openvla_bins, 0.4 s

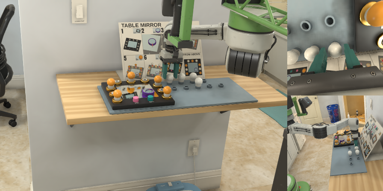R 125 -95 1855, -5 91 41, -96 7 -28, 44. Base. Camera 730, 5 -91 -41

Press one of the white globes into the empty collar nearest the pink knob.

127 134 130 128 128 128 12 128 128 128
